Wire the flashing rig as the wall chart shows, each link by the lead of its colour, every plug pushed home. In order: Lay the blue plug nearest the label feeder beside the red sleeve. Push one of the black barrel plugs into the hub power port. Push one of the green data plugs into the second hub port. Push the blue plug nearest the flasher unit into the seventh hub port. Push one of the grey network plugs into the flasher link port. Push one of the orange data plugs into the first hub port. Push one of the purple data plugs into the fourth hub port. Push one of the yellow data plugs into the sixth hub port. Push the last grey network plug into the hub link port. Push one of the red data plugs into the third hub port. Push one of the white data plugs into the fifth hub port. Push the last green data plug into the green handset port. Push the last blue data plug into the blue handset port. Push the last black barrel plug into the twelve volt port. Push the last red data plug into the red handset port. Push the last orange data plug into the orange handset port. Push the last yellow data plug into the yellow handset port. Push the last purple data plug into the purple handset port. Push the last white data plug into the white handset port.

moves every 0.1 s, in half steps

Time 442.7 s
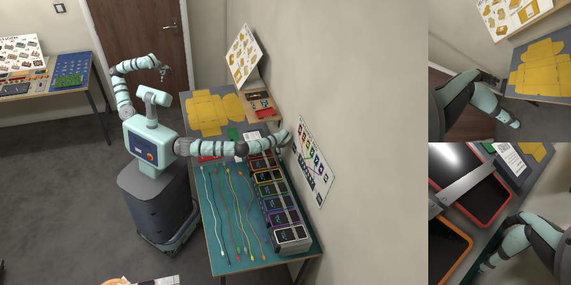C548 R587889560509589456491545589081t512490603i518587605m503589606e523828528 L408809670500600500444500417080t513510603i518411604m503410605e328795666

R496538501496500499500
R496530501496500499500
R496522501496500499500
R496518499
R496518501497500499500
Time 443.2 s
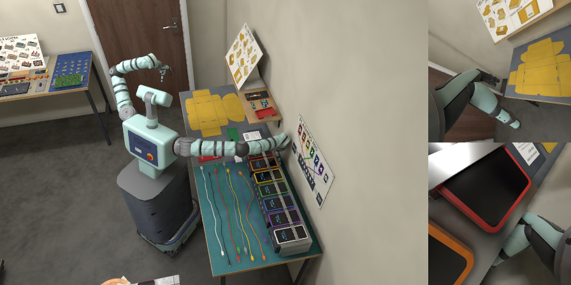C548 R587898561509587452491549587081t512490603i518587605m503589606e524832531 L408809670500600500444500417080t513510603i518411604m503410605e328795666

R496514501
R497508499497500499500
R497502499
hold
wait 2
Rm501500500
